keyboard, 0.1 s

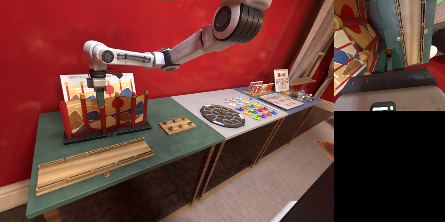R -266 342 646, 1 100 0, 46 -1 -89, 18. Base. Camera 570, 6 47 88, 99 -13 0

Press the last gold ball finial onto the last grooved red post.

> a22 r8 s2 x18
